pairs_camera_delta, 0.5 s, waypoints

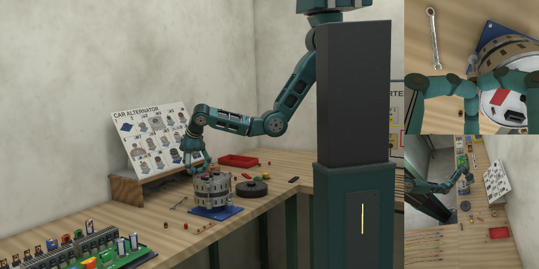R -29 150 1530, 8 98 17, 64 8 -77, 6, tips 0 -2 132, 14 8 137, -13 8 136. Base. Camera 552, -6 -98 -18

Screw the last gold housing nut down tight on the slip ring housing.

position x=-1 y=+8 z=+1 rotation rx=-1.9 ry=-32.6 rz=-5.4 grip=+12 thumb thumb_x=+0 thumb_y=-14 thumb_z=+4 index index_x=+2 index_y=+1 index_z=+0 middle middle_x=-1 middle_y=+1 middle_z=+0
